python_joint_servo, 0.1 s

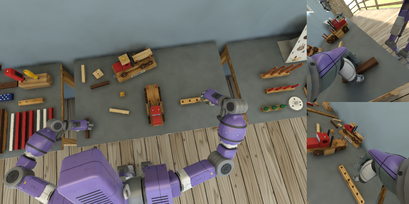R joints 52 78 7 80 95 -90 -36, 445 -520 237, 0 0 -100, 88 48 0, 15, tips 15 32 125, 24 62 126, 6 61 125, -10 41 66. L joints 90 68 -81 101 113 -59 -70, 430 235 16, 0 0 -100, 0 100 0, 30, tips 15 -24 125, 24 -69 126, 6 -69 126, -10 -40 66. Torso joints 428. Base. Camera 248 -195 1181, 24 -3 -97, -15 -99 0
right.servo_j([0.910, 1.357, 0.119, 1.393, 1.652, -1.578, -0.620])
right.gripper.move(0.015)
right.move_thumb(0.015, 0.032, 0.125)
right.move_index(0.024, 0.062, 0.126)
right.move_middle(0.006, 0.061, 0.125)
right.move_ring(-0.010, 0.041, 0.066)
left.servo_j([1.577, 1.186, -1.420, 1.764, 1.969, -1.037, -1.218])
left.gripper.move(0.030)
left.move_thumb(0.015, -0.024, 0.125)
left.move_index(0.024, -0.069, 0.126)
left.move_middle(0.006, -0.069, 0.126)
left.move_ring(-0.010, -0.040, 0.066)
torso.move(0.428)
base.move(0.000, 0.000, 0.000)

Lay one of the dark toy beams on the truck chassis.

right.servo_j([0.911, 1.357, 0.118, 1.393, 1.652, -1.578, -0.620])
right.gripper.move(0.016)
right.move_middle(0.006, 0.062, 0.125)
left.gripper.move(0.020)
left.move_thumb(0.015, -0.030, 0.125)
left.move_index(0.023, -0.063, 0.126)
left.move_middle(0.006, -0.063, 0.126)
left.move_ring(-0.010, -0.041, 0.066)
